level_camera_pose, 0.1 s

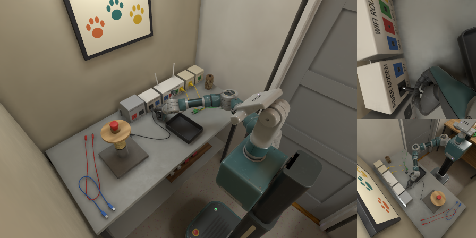R -146 925 944, -90 31 31, 40 87 29, 0, tips 17 40 106, 19 51 108, 7 44 72, -10 40 63, -21 39 57. Base. Camera 961, 2 73 69, 100 -2 0
R464731486410531531540587529000t500500500i500500500m500500500r500500500l500500500 B500500500

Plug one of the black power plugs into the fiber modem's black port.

R463731487t500502499i500499499m500500497r500500498l500501499
